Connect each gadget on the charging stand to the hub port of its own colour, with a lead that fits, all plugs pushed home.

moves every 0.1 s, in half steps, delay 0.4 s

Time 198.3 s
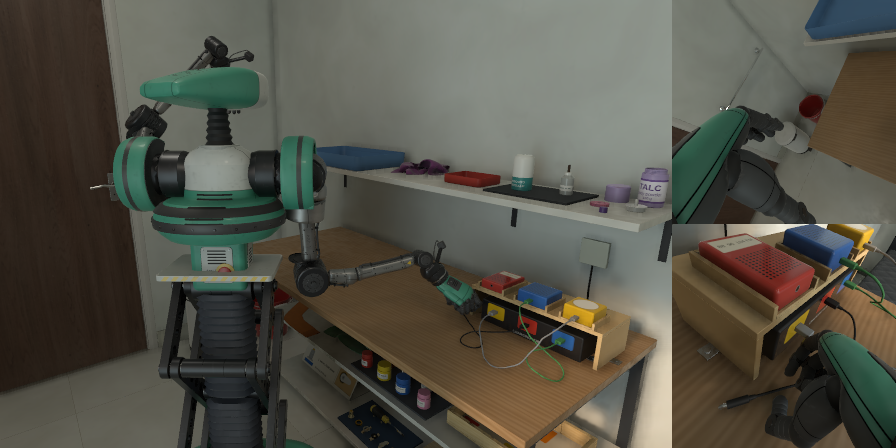C515 R602651555523591534582500443013t518527606i517567608m507543574r490540566l479539560e486615536 L415503646499600500497500400096t515512623i521394624m504394625r487393622l472396602e357512597

R508514508e510500487
R511524511e515500478
R511528511e518500473
R509530510e515500474
R506528507e512500481
R505520504
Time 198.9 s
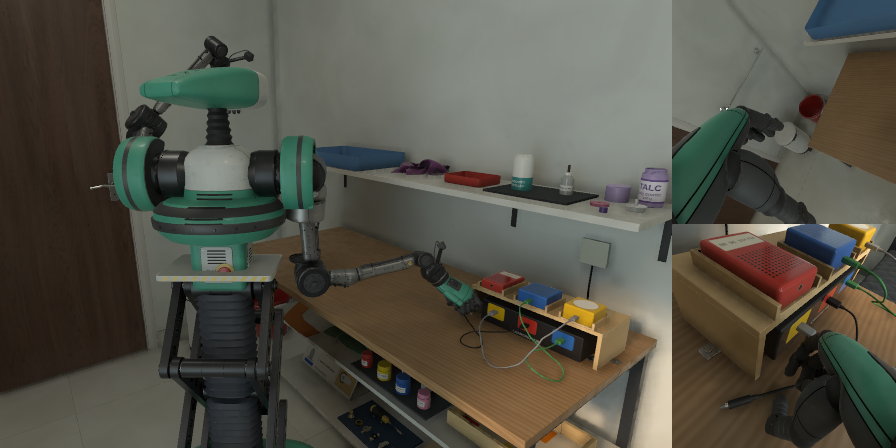C515 R603653556523591534582500443013t518527606i517567608m507543574r490540566l479539560e488615534 L414503646499600500497500400096t515512623i521394624m504394625r487393622l472396602e357512597

R502514501
hold
R500502500
hold
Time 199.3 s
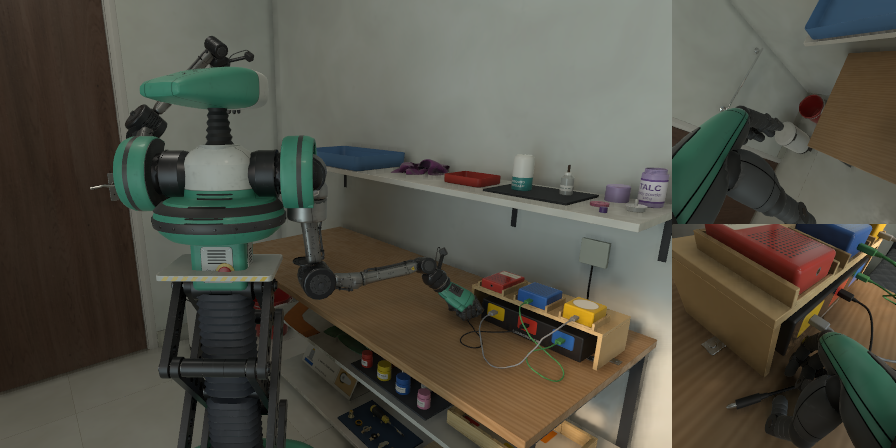C515 R605658558523591533582500443013t518527606i517567608m507543574r490540566l479539560e491615530 L415503646499600500497500400096t515512623i521394624m504394625r487393622l472396602e357512597

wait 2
Rt499501500i500499500
R500502500t499505500i500495500
R500504500t500505500
Ri501495500
Ri501495500
Rt500502500
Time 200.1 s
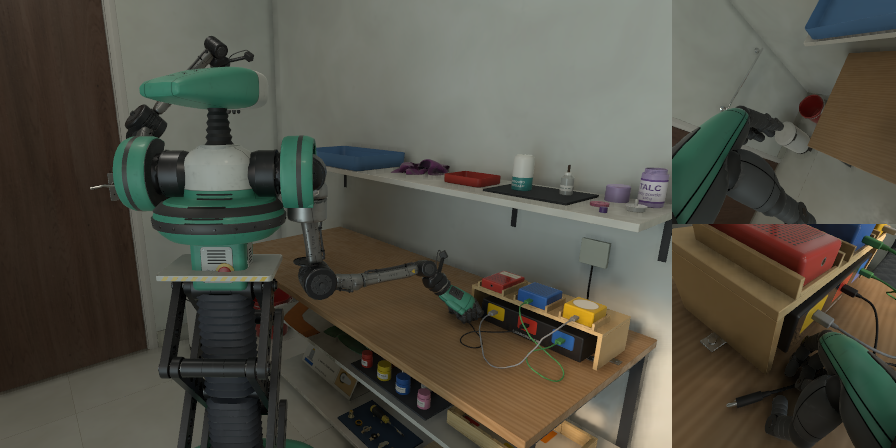C515 R605660558523591534582500443012t518527606i517566608m507543574r490540566l479539560e491615531 L414503646499600500497500400096t515512623i521394624m504394625r487393622l472396602e357512597

Rt499502500i500496500
Rt499503500i500496500
Rt499503501i500496501
Rt499504501i500496501
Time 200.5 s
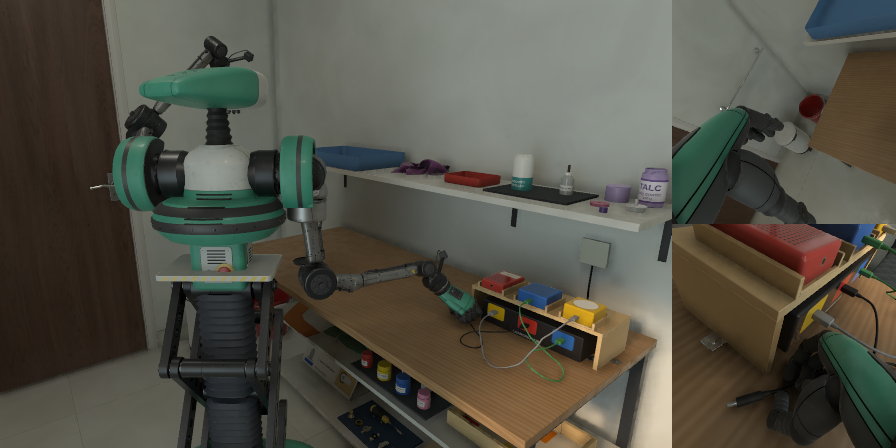C515 R605660558523591534582500443004t518532606i519560607m507543574r490540566l479539560e491615531 L414503646500600500497500400096t515512623i521394624m504394625r487393622l472396602e357512597

Ri501496500
R500504500t500503500i501495499
Rt500503500i501495499
Rt500503500i501495499
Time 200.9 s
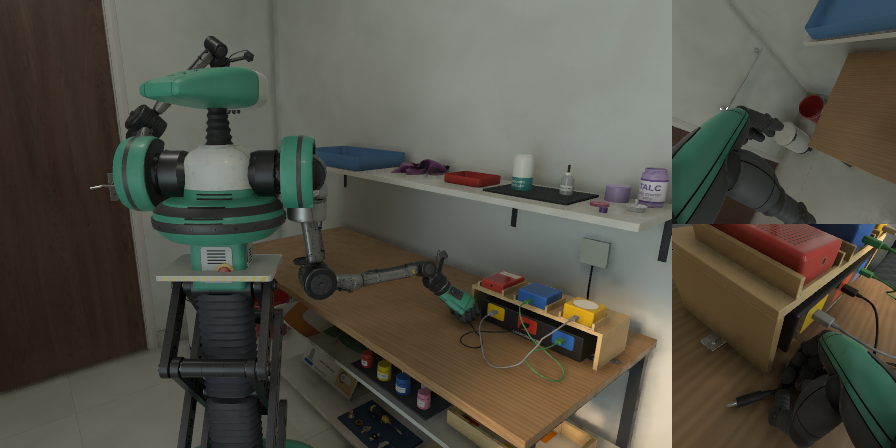C515 R605660558523591534582500443000t518535606i519555608m507543574r490540566l479539560e491615531 L414503646500600500497500400096t515512623i521394624m504394625r487393622l472396602e357512597

Rt499504500
Rt500502499i500498499
R500504500t500505497i500495496m500500498r500500498l500500498
Rt500507496i501493495m500500497r500500497l501500497
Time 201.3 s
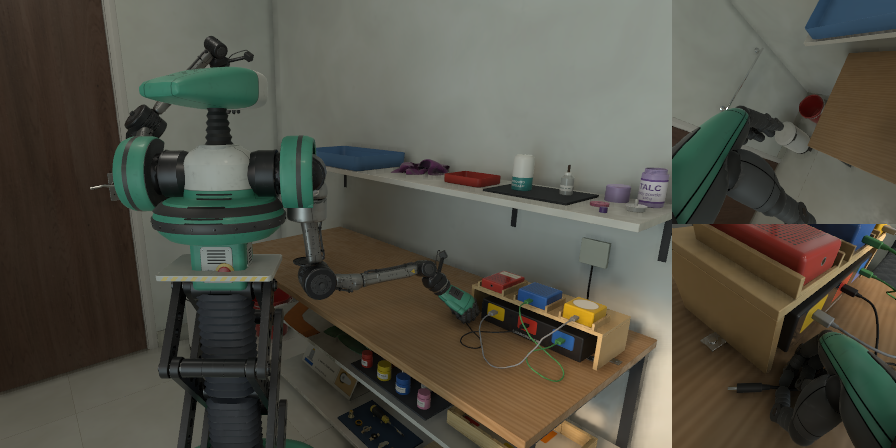C515 R605660558523591534582500443000t518537607i520551608m507543574r490540566l479539560e491615531 L414503646500600500497500400096t515512623i521394624m504394625r487393622l472396602e357512597

Rm500500497r500500497
Rm500500497r500500497l501501497
Rm500500497r500500497
Rm500500497r500500497l500500498
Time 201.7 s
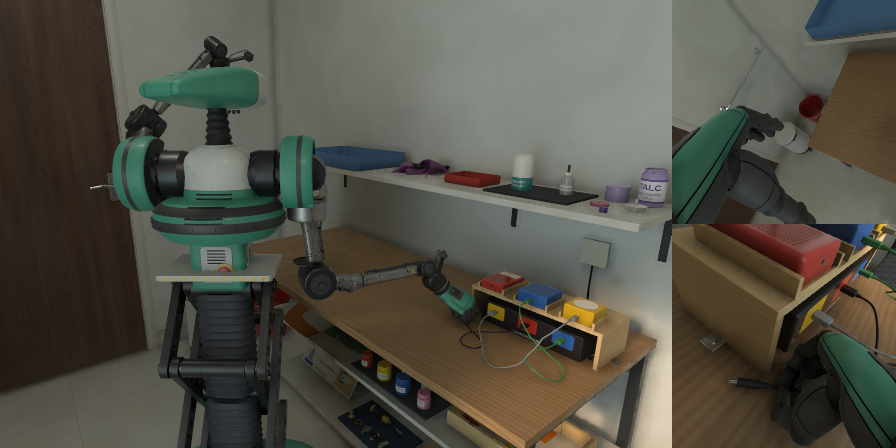C515 R605660558523591534582500443000t518537606i519551608m507543573r490540565l479539559e491615531 L414503646500600500497500400096t515512623i521394624m504394625r487393622l472396602e357512597

Rm500500497r500500497l500500498
Rm500500497l500500498
Rm500500497r500501497l500501498
R493502501m500500497l500501498
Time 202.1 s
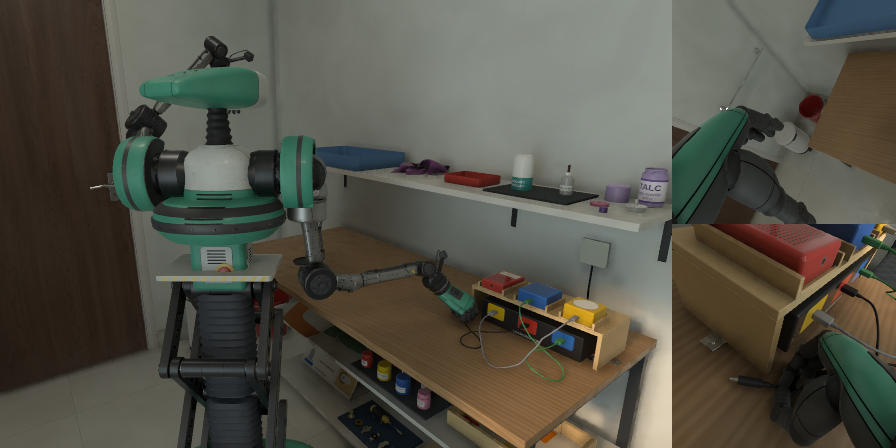C515 R605660558523591534582500443000t518537606i519551608m507543569r490540561l479540555e491615531 L414503646500600500497500400096t515512623i521394624m504394625r487393622l472396602e357512597

R483502504m500501498e489500485
R470502509r499501499l500501499e482500471
R460502512m500501499e479500463
R453502513r499502499l500501499e474500463
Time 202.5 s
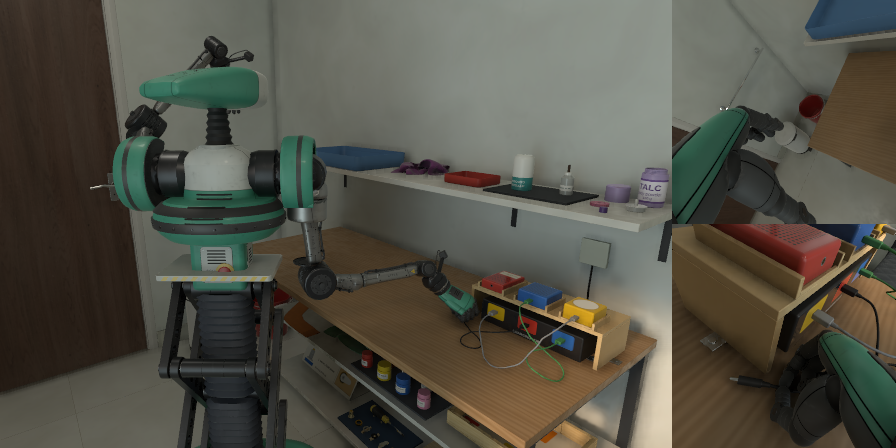C515 R605660558523591534582500443000t518537606i519551608m507544565r490541558l479540553e491615531 L414503646500600500497500400096t515512623i521394624m504394625r487393622l472396602e357512597

R451502514500498500500e474498463
R453502513e479496463
R459502511e484494465
R470502509e493494471
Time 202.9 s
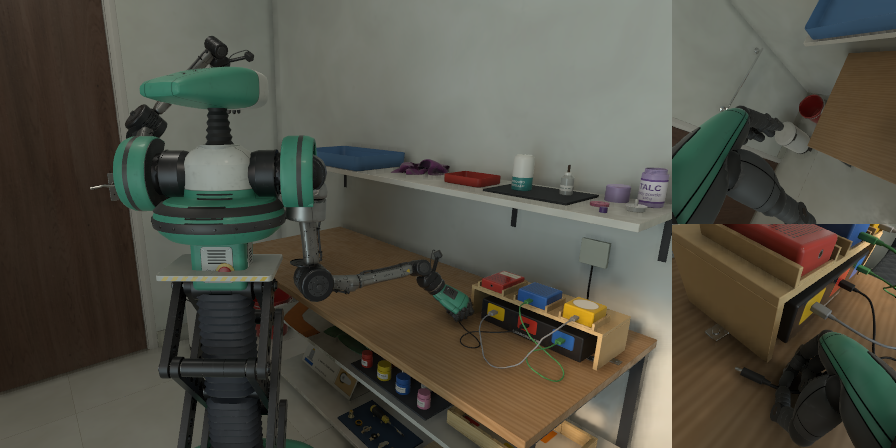C515 R599660560524591533582500443000t518537606i519551608m507545563r490542556l478541551e487615524 L414503646499600500497500400096t515512623i521394624m504394625r487393622l472396602e357512597

R480504507e496496479
R490504502t500503498i500499498m500500502r500499502l500499501e499498487
Rt500496500i499508499m499500504r500499503l501499503
R498502499t499491500i498515500m499498508r500498508l501498507
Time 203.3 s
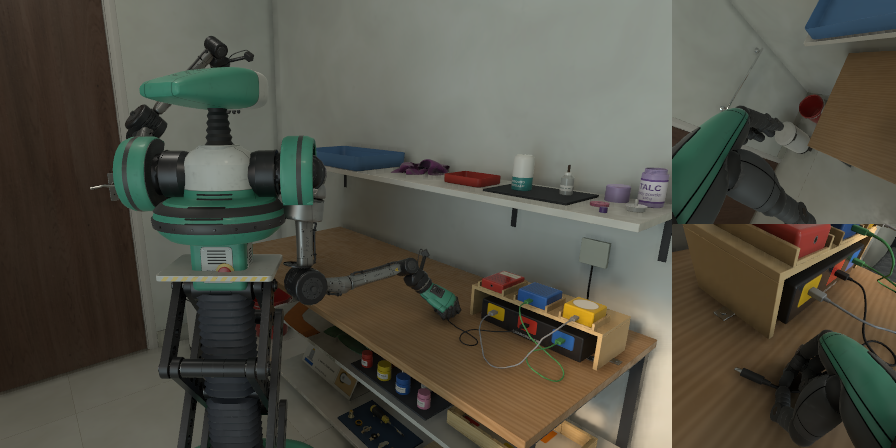C515 R591659562524591533582499443000t518537606i519551608m507545563r490543556l478542551e483614518 L414503646499600500497500400096t515512623i521394624m504394625r487393622l472396602e357512597

Rt499490501i498515501m500499508r500499505l500499504
Rt499490502i498512501m500500506
R500502500t499493501i499507500m500500502r500500502l500500502
Ri499505500m500500502r500499503
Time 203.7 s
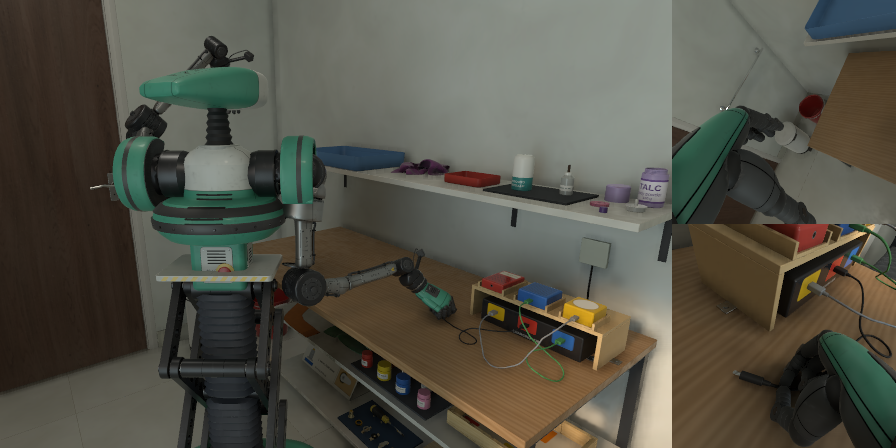C515 R589660563524591534582499443000t518537605i519555607m506544566r490542559l478541553e483613516 L414503646499600500497500400096t515512623i521394624m504394625r487393622l472396602e357512597

R500502500i500502500l501499503
R500494500497498501500t500502500i501497500m500501500r500500501l501499501e508498490
R498484499497496503500t500506499i501493499m500500497r500501498l501500498e515496478
R501476498491490505500t500507498i501493498r500500497e529492462
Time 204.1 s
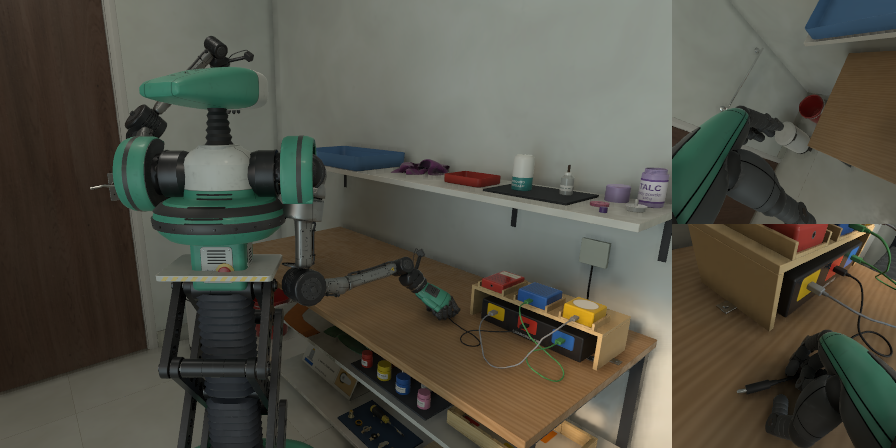C515 R589660563524591534582500443015t518526606i517569607m506543573r490541564l478540557e483613516 L414503646500600500497500400096t515512623i521394624m504394625r487393622l472396602e357512597

R500474494487484505500m500500497r500500497l501500497e541486452
R499476491484480508500t500497502i499502502m500500503r500500502l500500502e549480444
R498480490484480508500t500495502m500500502r500500502l500500502e552476443
R498482488484480508500m500500502r500500502l500500502e553472444
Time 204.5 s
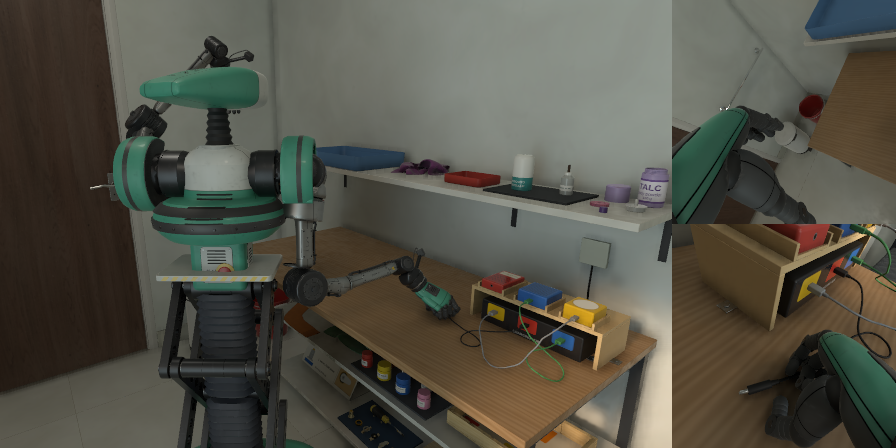C515 R589657563521593532584500446008t517530605i518564606m506544572r490540564l479539557e486613512 L415503646499600500497499400096t515512623i521394624m504394625r487393622l472396602e357512597

R498480490485480509500i500501500m500500501r500500501l500500501e551470450
R498480490491486507500r500500501e540474460
R496484494494494504500e526482474
R498492495e512490486
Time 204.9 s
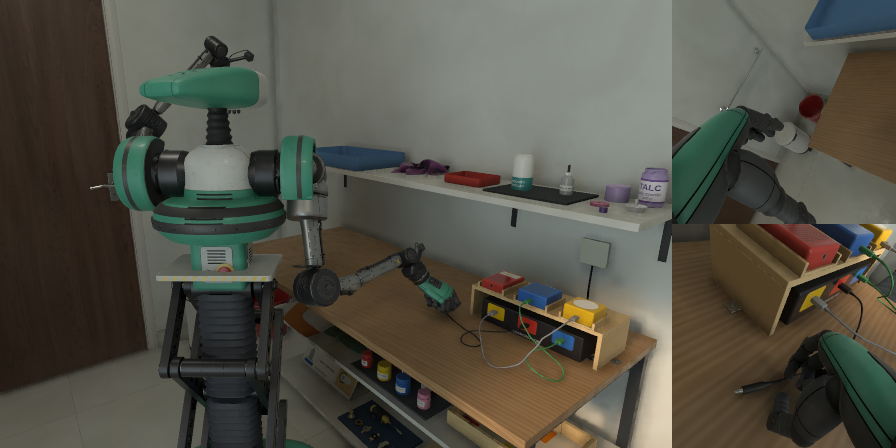C515 R588653561513596524590498456011t517528606i517566608m506543573r490540565l479539558e496608501 L415503646499600500497500400096t515512623i521394624m504394625r487393622l472396602e357512597

R501496498500500500500
hold
R500500500
hold
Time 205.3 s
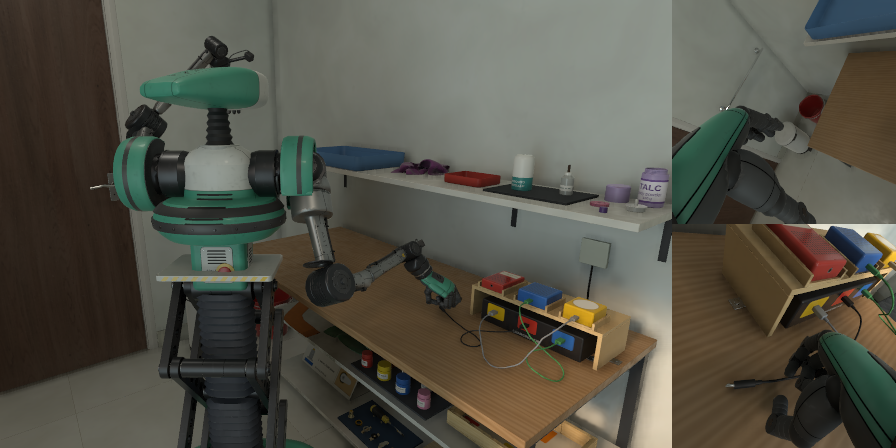C515 R587650559508598519593499463012t517527606i517567608m506543574r490540566l478539559e502604495 L415503646499600500497500400096t515512623i521394624m504394625r487393622l472396602e357512597

R501502503500496500500t500502500i500498500
R503506503500488500500t500504499i500496499m500500498r500500498l500500499e514488486
R506510507500480500500t500501500i500499500m499500500r500501500l501500500
R507514509500474500500m500500501r500500501
R510516513500470500500l500500501
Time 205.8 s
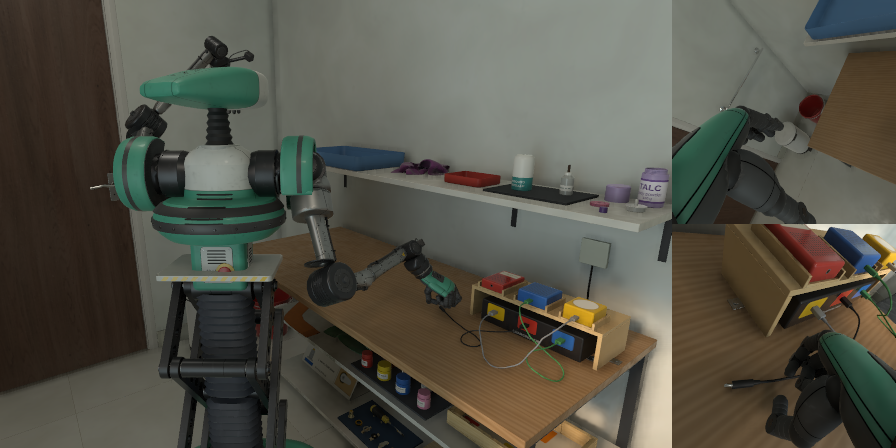C515 R587650559508598519593499464012t517527606i517567608m506543574r490540566l479539559e502604495 L415503646499600500497500400096t515512623i521394624m504394625r487393622l472396602e357512597

R510518513500466500500e526478478
R511520511502466501500e530474480
R511520511502468501500
R511518511502470501500
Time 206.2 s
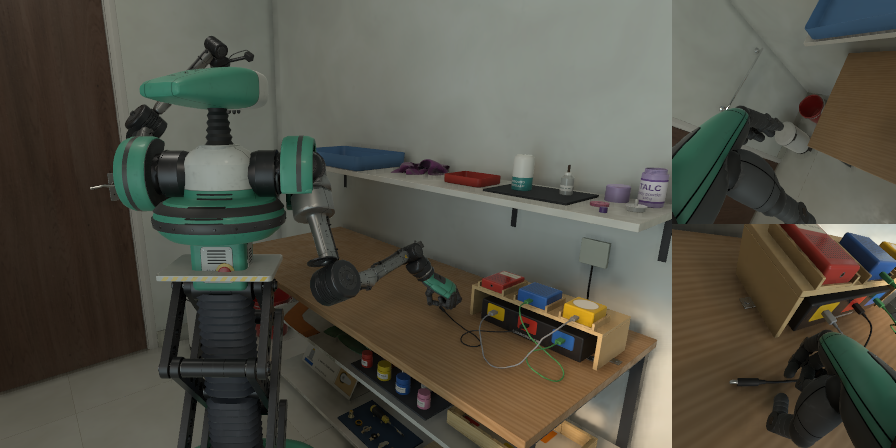C515 R589652561505598520597499477010t518529606i518565608m506543574r490540566l479539559e505601492 L415503646499600500497500400096t515512623i521394624m504394625r487393622l472396602e357512597

R507518509500474500500
R504516506500484500500
R503512503500492500500
R500508500
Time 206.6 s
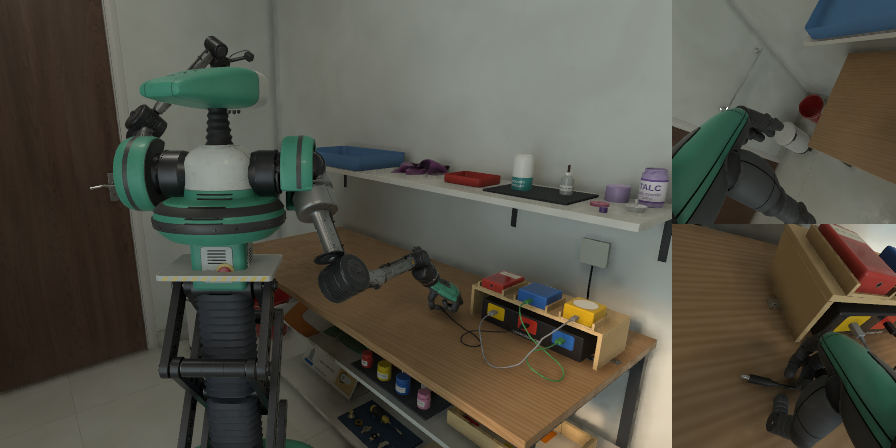C515 R591656564500598521600500500010t517529606i517565608m506543574r490540566l478539560e511596489 L415502646499600500497500400096t515512623i521394624m504394625r487393622l472396602e357512597

R500504500
hold
hold
hold
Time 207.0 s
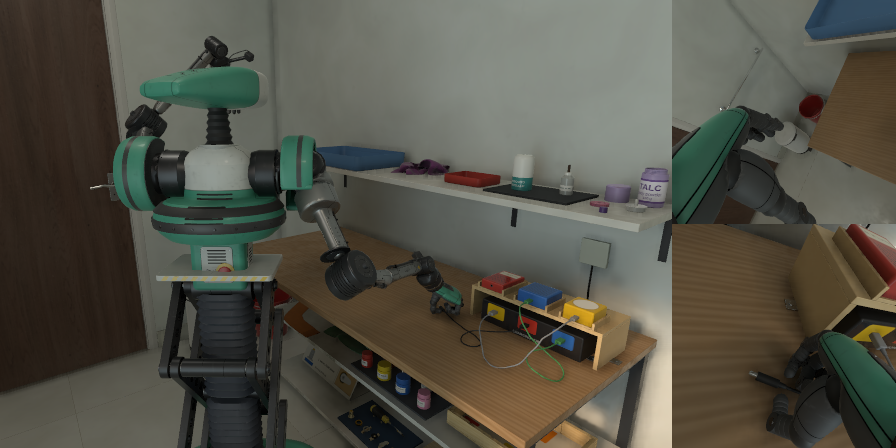C515 R592659565498598520599500511010t517529606i518565607m506543574r490540566l478539560e513595488 L415503646499600500497500400096t515512623i521394624m504394625r487393622l472396602e357512597

Ri500501501
Rt500499501
Rt500505501i500496501
R499504502t500505500
Ri501495500
Ri501495500
R498504499t500501500i501495500
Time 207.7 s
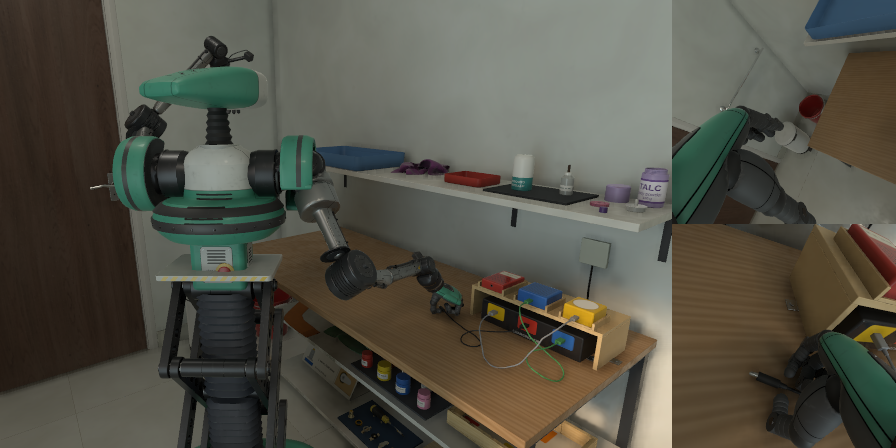C515 R592659565498598521599500511008t518531607i518564608m506543574r490540566l478539560e513595488 L414503646500600500497500400096t515512623i521394624m504394625r487393622l472396602e357512597

Rt500501500i500495500
Rt500502500i500495500
Rt500503500i500496500
Rt500503500i501496500
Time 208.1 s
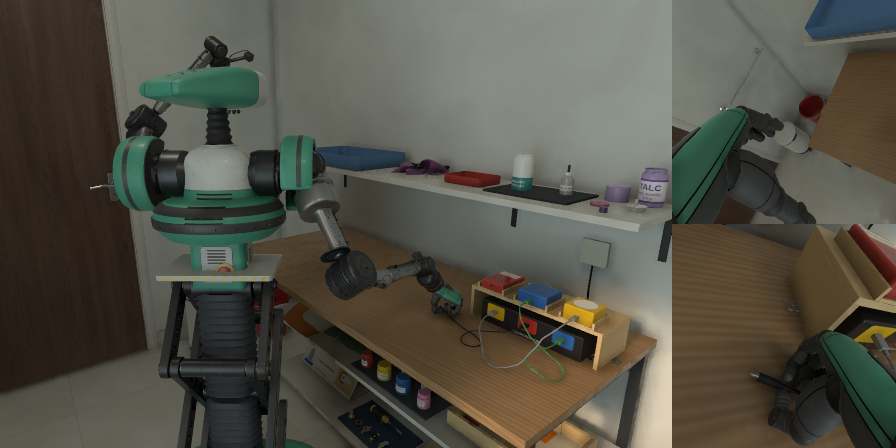C515 R592659565498598521599500511002t518534606i519558608m506543574r490540566l478539560e513595488 L414503646499600500497500400096t515512623i521394624m504394625r487393622l472396602e357512597

Rt500499500i500500501
Rt500501499i500498499m500500499r500500499l501500499
Rt500504498i500496497m500500497r500500497l501500497
Rt501506497i501495497
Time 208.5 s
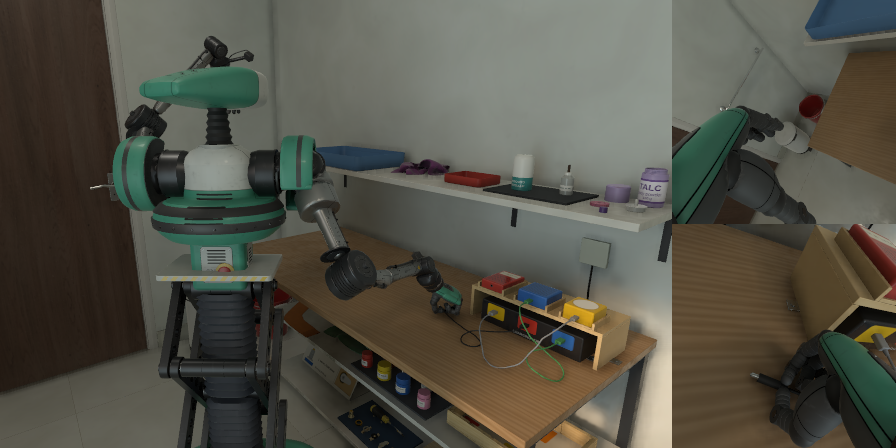C515 R591659565498598521599500511000t518536606i519554608m506543574r490540566l478539560e513595488 L414503646500600500497500400096t515512623i521394624m504394625r487393622l472396602e357512597

R501504498m500500497r500500497l501500497
R501504498t501506498i501495498m500500497r500500497
Rm500500497r500500497l500500498
Rm500500497r500500497l500500498
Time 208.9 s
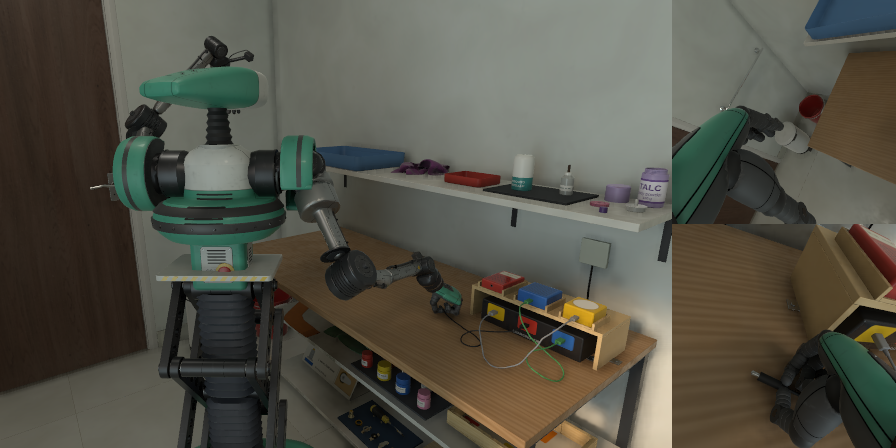C515 R591659565498598521599500511000t518536605i519552607m507543572r490540563l479539557e513595488 L414503646499600500497500400096t515512623i521394624m504394625r487393622l472396602e357512597

Ri501495498m500500497r500500497l500500498
Rm500500497r500501497l500501498
Rt500506498m500500497l500501498
hold
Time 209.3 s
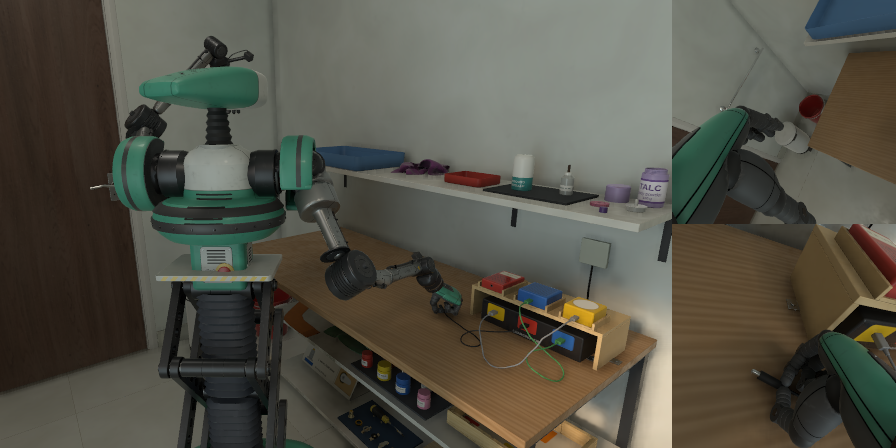C515 R591659565498598521599500511000t518537605i519552607m507544568r490540560l479539555e513595488 L414503646500600500497500400096t515512623i521394624m504394625r487393622l472396602e357512597

Ri500495497m500501498r500501499l500501499
hold
hold
Rm500501499r499501499l500501499
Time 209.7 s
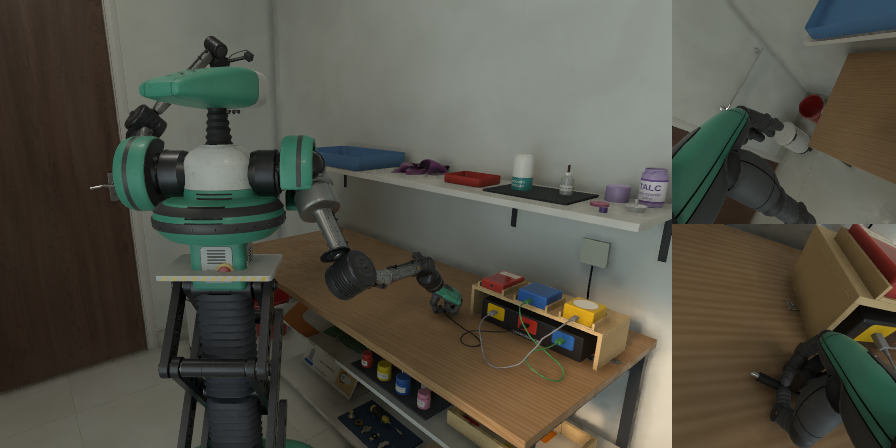C515 R591659565498598521599500511000t518537605i520552607m507544564r490541558l479540552e513595488 L414503646500600500497500400096t515512623i521394624m504394625r487393622l472396602e357512597

R501500498
R501496498
R501488498500502500500
R500474496500504500500t501505498i501496498r500501499
R499460491500510500500t501503499i501498499m500499501r500501500l501499501
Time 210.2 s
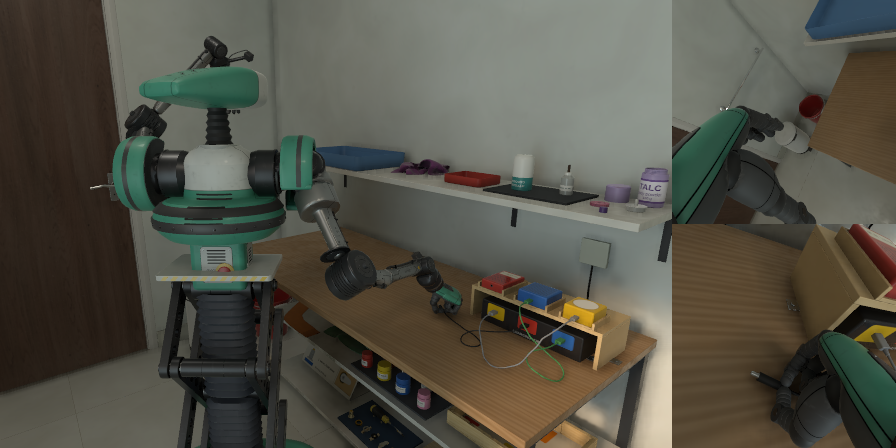C515 R591659565498598521599500511000t517537605i519552607m507545563r490542556l478542551e513595488 L414503646500600500497500400096t515512623i521394624m504394625r487393622l472396602e357512597

R498448478500524500500m500499502r500500502
R497442466498536499500i500497499m500499503l501499502
R498442454498546499500
R499446445497550501500t500504498i500496498e476512501
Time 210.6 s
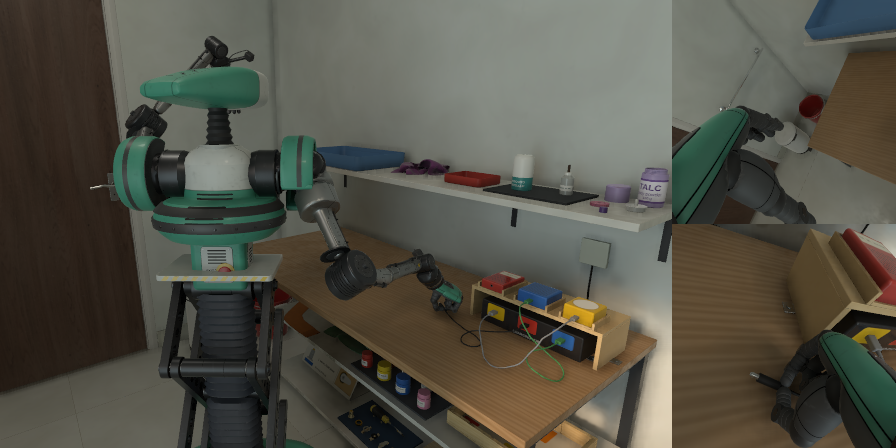C515 R591655564498598520600500508000t517537606i520552607m507545563r490543556l478542551e512595487 L415503646499600500497500400096t515512623i521394624m504394625r487393622l472396602e357512597

R500452442497554501500t501505498i501495497m500501499r500500499e487504499
R501458440497556501500t501506498m500501498r500501499l500501499e505492493
R505462441497556501500t501507497i501494496r500501498e510494498
R507466440497556501500l500501499e509506510
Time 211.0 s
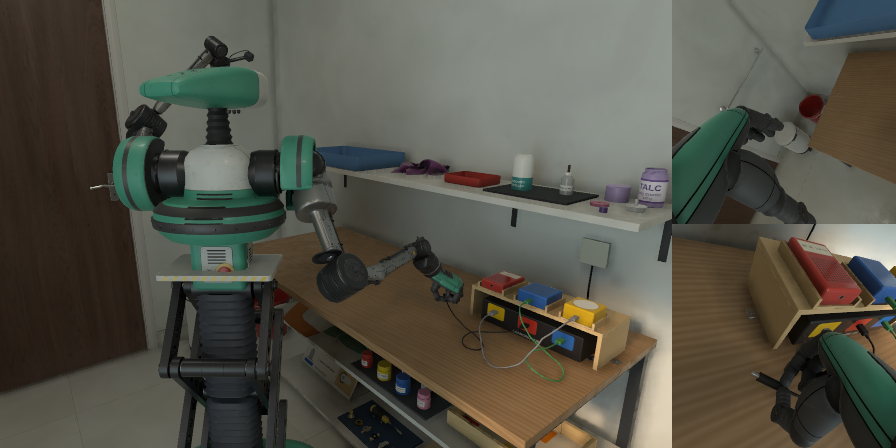C515 R591644555504598520598500479000t517537606i519552608m507544565r490542558l479541553e507597487 L414503646499600500497500400096t515512623i521394624m504394625r487393622l472396602e357512597

R510468444497558501500m500500499l500500499e508516523
R513472447497558501500i502493496e508524538
R519480458497554501500e518524546
R525490471497548503500
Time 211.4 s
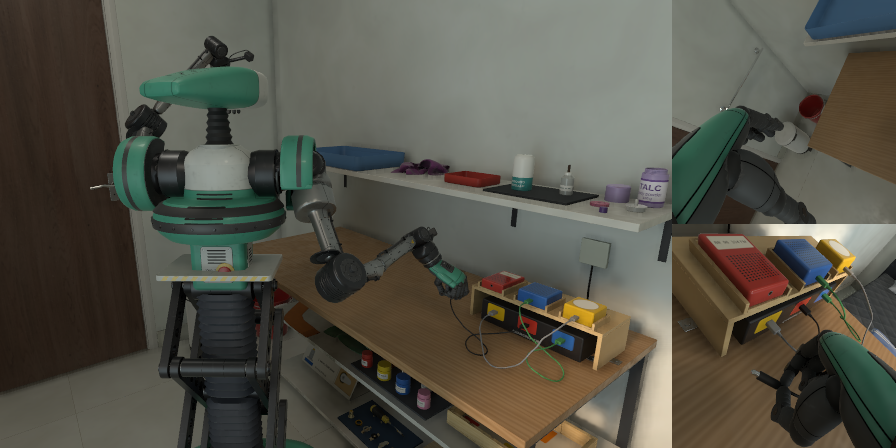C515 R592636543511598516583500444000t518537606i519552608m507545564r490543557l478542552e507597487 L415503646499600500497500400096t515512623i521394624m504394625r487393622l472396602e357512597

R527498487497534501500
R523502501497518501500i498495497
Rt501504498i497497498
R504500502500502500500m500500501r500500501l501500501
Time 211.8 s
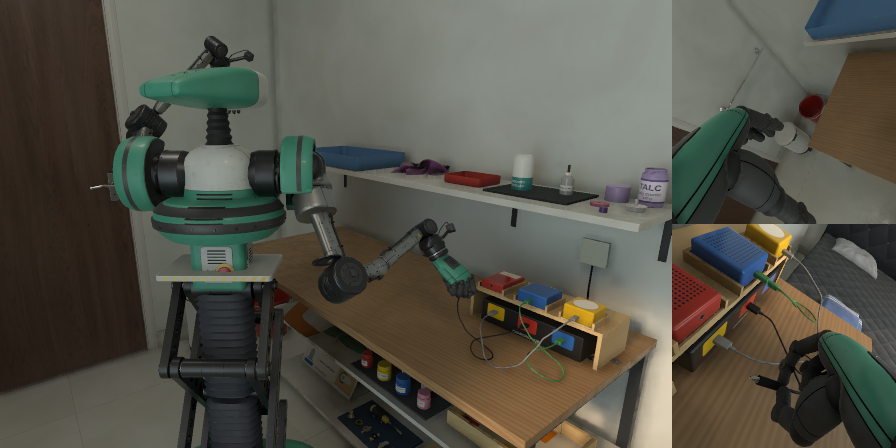C515 R595632534515598510557500418000t517537606i523551608m507545563r490543556l478542551e510601494 L414503646500600500497500400096t515512623i521394624m504394625r487393622l472396602e357512597

Rm500499502r500499502l501499502
Rm500499503
hold
R507498505499498502500
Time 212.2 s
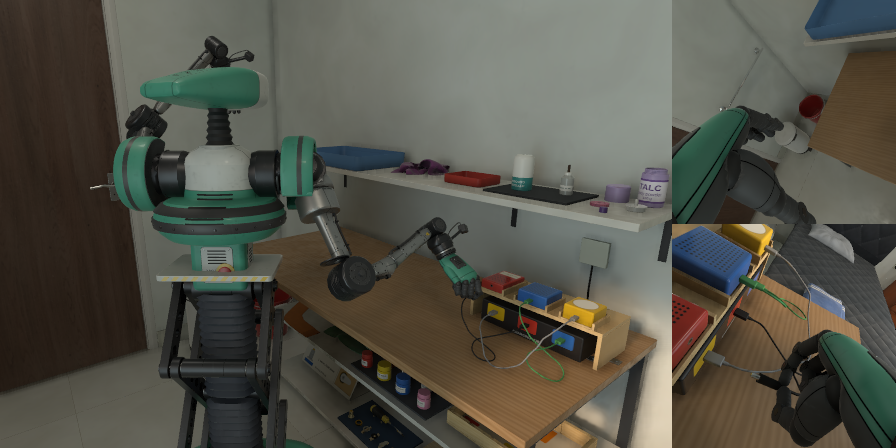C515 R598632534515599508550500413000t517537606i519552608m507545563r490543556l478542551e513601498 L415503646499600500497500400096t515512623i521394624m504394625r487393622l472396602e357512597

R518496509496498505500
R529494519494496508500
R538494524492496510500
R543494526492494510500
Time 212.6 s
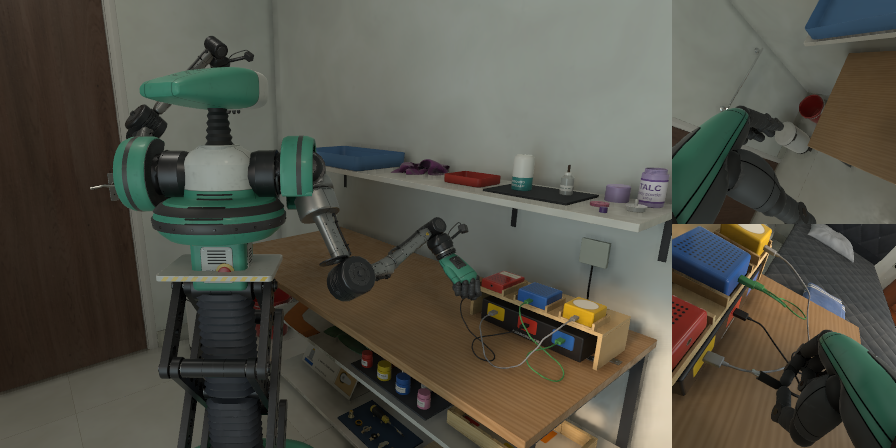C515 R598632535515599508550500414000t517537606i519552608m507544566r490542558l479541553e514601498 L414503646499600500497500400096t515512623i521394624m504394625r487393622l472396602e357512597

R541494526494496508500
R533494520495498507500
R522496515
R515498511499498502500
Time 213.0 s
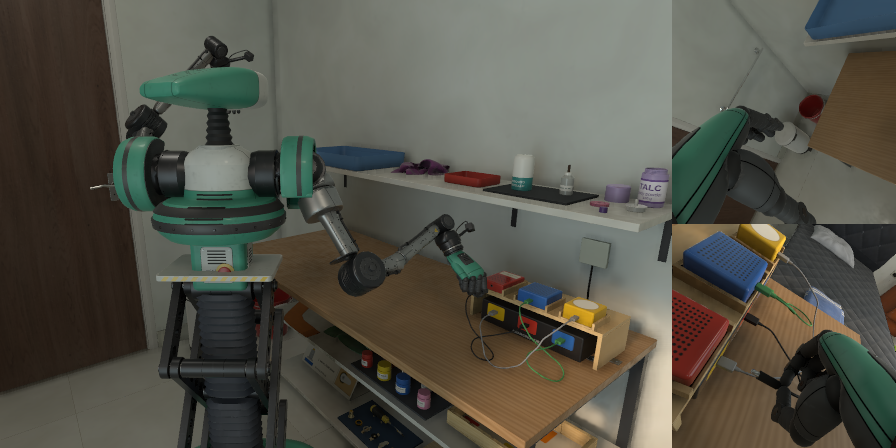C515 R606631539507600503553499415000t517537606i519552608m507544566r490542558l479541553e523599504 L415503646499600500497500400096t515512623i521394624m504394625r487393622l472396602e357512597

R508498506
R506498502
hold
hold
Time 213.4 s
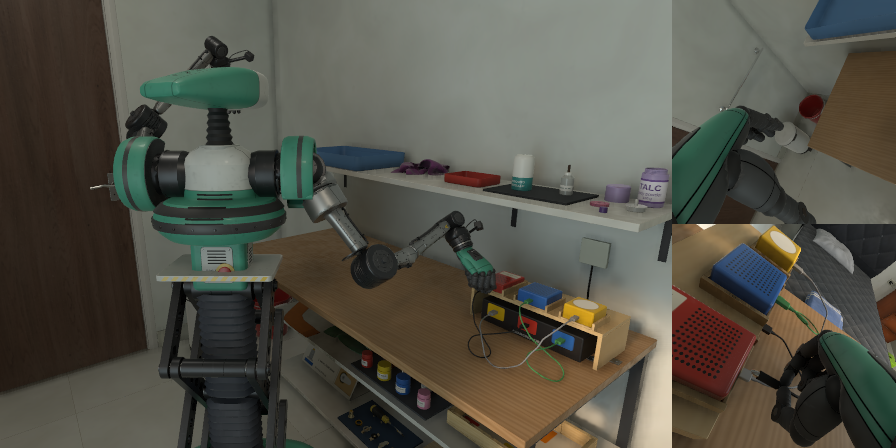C515 R610631542505600502554499416000t517537606i519552608m507544566r490542558l479541553e529597509 L415503646499600500497500400096t515512623i521394624m504394625r487393622l472396602e357512597

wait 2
R499498502
R501498503
R503498503
R503500503e507494499
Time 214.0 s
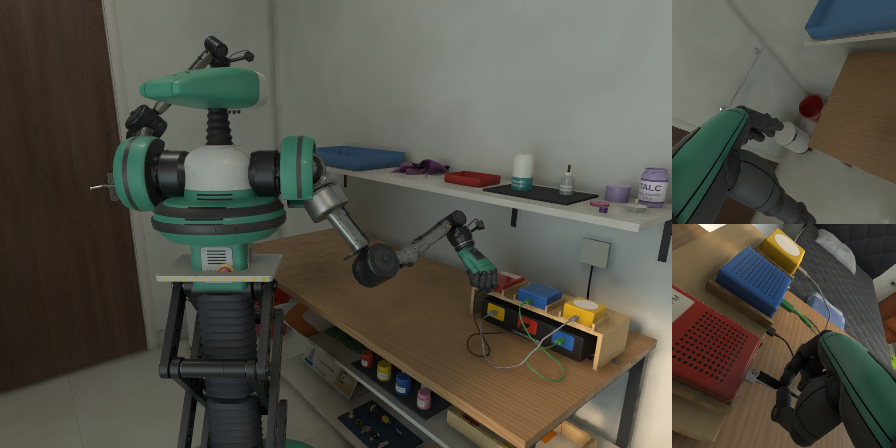C515 R611630542504600502554500416000t517537606i519552608m507544566r490542558l479541553e529597509 L415503646499600500497500400096t515512623i521394624m504394625r487393622l472396602e357512597

R503500503
hold
R504500502
hold
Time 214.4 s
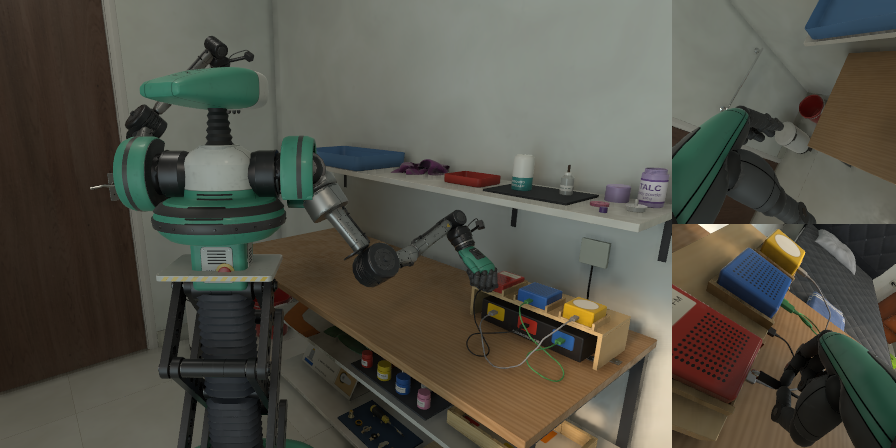C515 R611630543505600502554500416000t517537606i519552608m507544566r490542558l479541553e530597509 L415503646499600500497500400096t515512623i521394624m504394625r487393622l472396602e357512597

R503498503
hold
hold
hold
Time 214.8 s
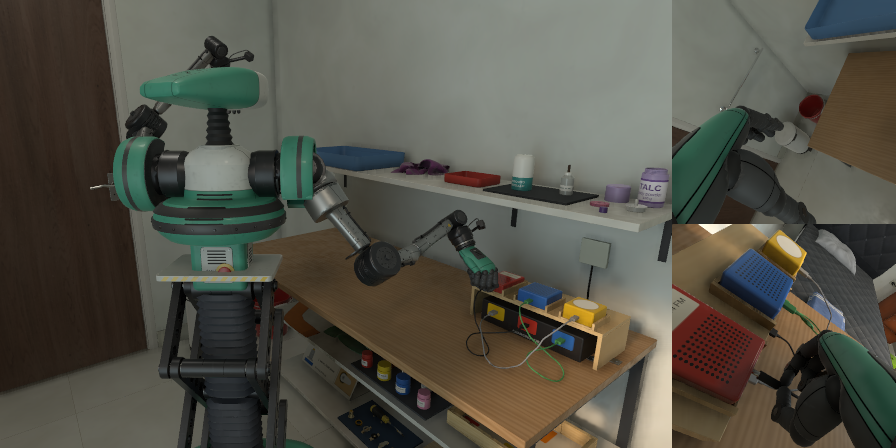C515 R612630543504600502554500416000t517537606i519552608m507544566r490542558l479541553e530596509 L415503646499600500497500400096t515512623i521394624m504394625r487393622l472396602e357512597

hold
R502500501
R504500502t501503499m500500501r500500501l500500501
Rm500500502r500500502
R505498504l500500501
hold
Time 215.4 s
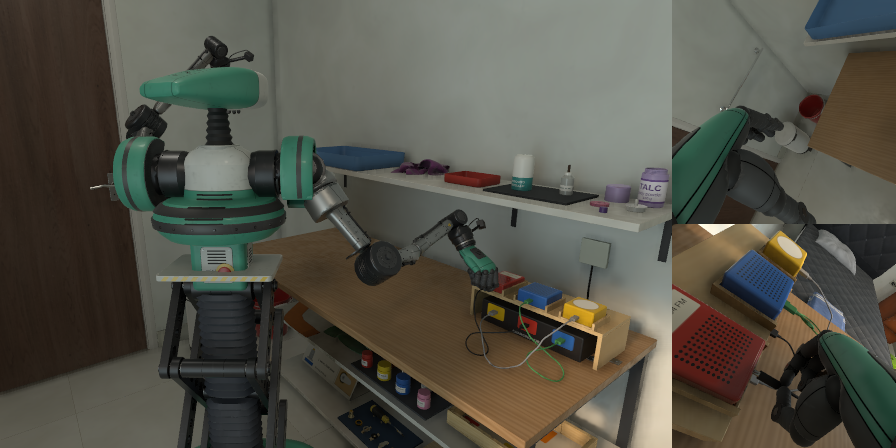C515 R612630544505600502554500416000t517537606i519552608m507544566r490542558l479541553e531596510 L414503646499600500497500400096t515512623i521394624m504394625r487393622l472396602e357512597

R505498504t501504498
Ri501495497m500500499r500500499
Rt501505498m500500498r500500498l501500499
Ri501494497m500500497l501500498
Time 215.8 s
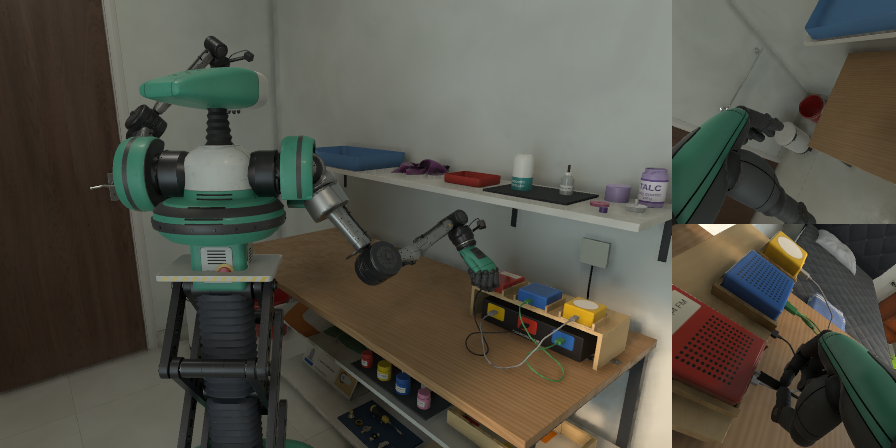C515 R613630544504600502554500416000t517537607i519552608m507544567r490542560l478541554e531596510 L414503646500600500497500400096t515512623i521394624m504394625r487393622l472396602e357512597

Rm500501498r500501498l500501498
Rm500501498
hold
hold
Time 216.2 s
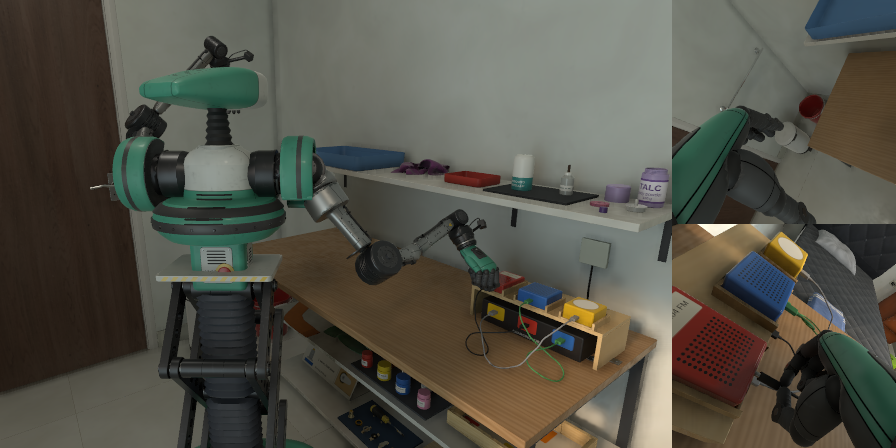C515 R613630544504600502554500416000t517537607i519553609m507544566r490542559l479541553e531596510 L414503646500600500497500400096t515512623i521394624m504394625r487393622l472396602e357512597

R505500504
hold
R505498504
hold
hold
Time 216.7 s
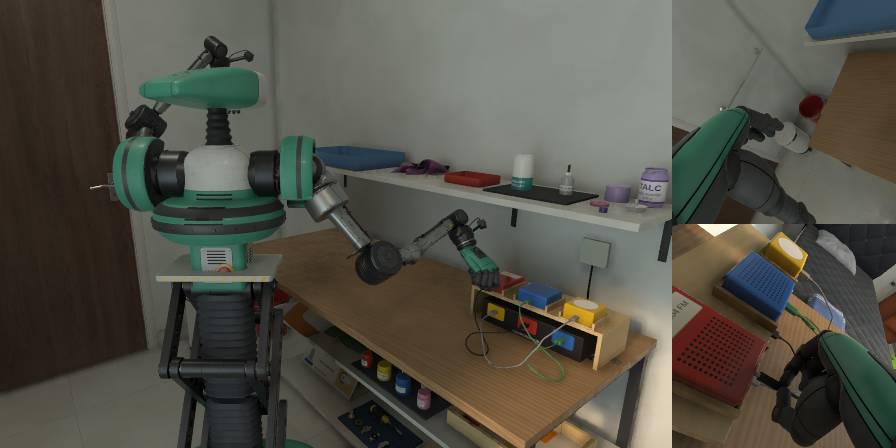C515 R613630544504600502554500416000t517537607i519552609m507545564r490543557l478542552e531596510 L414503646500600500497500400096t515512623i521394624m504394625r487393622l472396602e357512597

hold
R504498506
R506498507
hold
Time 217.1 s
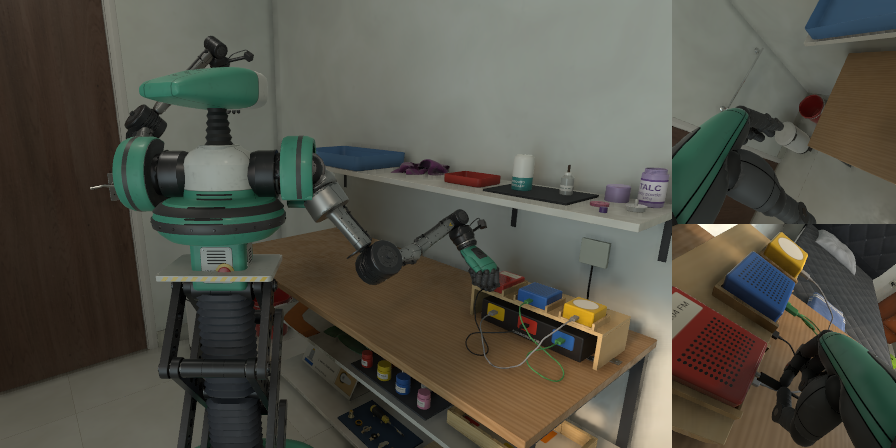C515 R613630544504600502554500416000t516537607i519552609m507545564r490543557l478542552e531596510 L414503646500600500497500400096t515512623i521394624m504394625r487393622l472396602e357512597

R506500507
hold
hold
R507498505
hold
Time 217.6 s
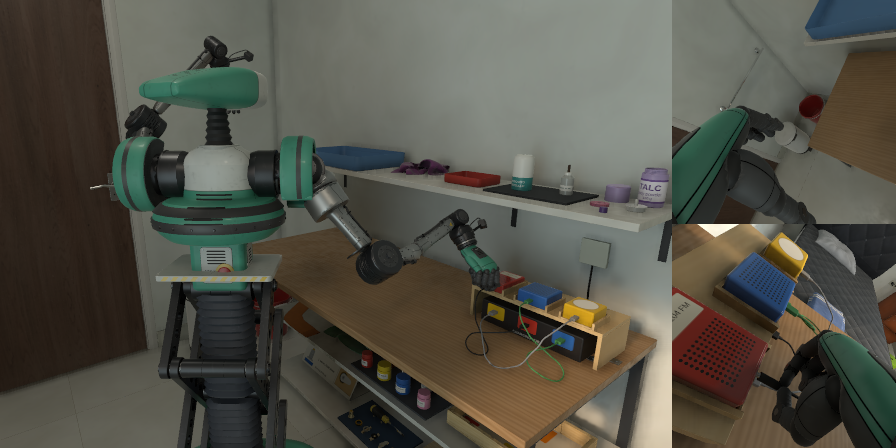C515 R613630544504600502554500416000t516537607i519553609m507545564r490543557l478542552e532596511 L414503646500600500497500400096t515512623i521394624m504394625r487393622l472396602e357512597

hold
hold
R504498506
Rt501502499i501497498
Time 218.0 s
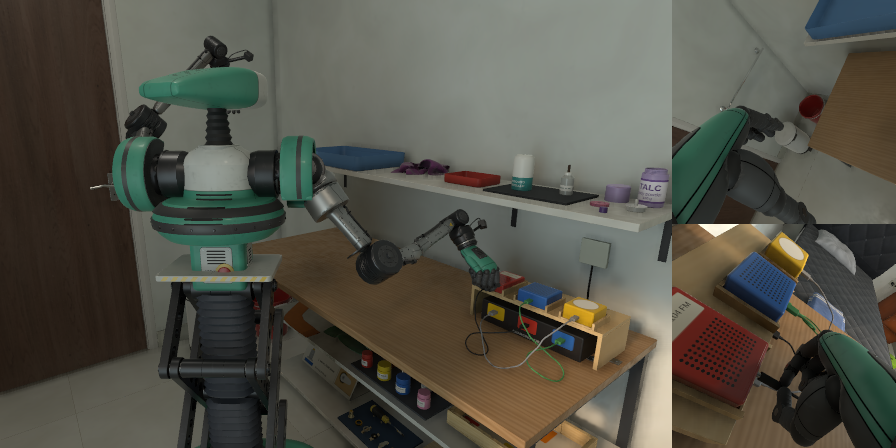C515 R613630544504600502554500416000t516537607i519553609m507545564r490543557l478542552e532596511 L414503646500600500497500400096t515512623i521394624m504394625r487393622l472396602e357512597

R502498505t499500500i500499500
R501498503t500499500i500501500
R499498502t501498500i500502500
R498500499t501497500i500502500
R496502498t501497500i500503500
